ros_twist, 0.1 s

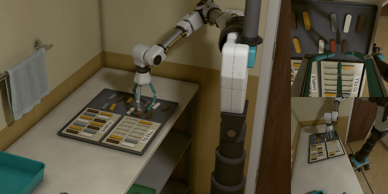R 457 -315 53, 0 0 -100, -83 56 0, 39, tips 0 -26 199, 22 13 200, -22 13 200. Base. Camera -88 1541 1188, 24 -84 -48, -96 -27 -1

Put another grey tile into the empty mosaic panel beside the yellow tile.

twist: {linear: {x: 0.007, y: -0.192, z: 0.002}, angular: {x: 0.08, y: 0.03, z: 0.89}}
gripper: {position: 0.039}
thumb: {thumb_x: 0.000, thumb_y: 0.000, thumb_z: 0.000}
index: {index_x: 0.000, index_y: 0.000, index_z: 0.000}
middle: {middle_x: 0.000, middle_y: 0.000, middle_z: 0.000}
cmd_vel: {linear: {x: 0.000, y: 0.000}, angular: {z: 0.00}}
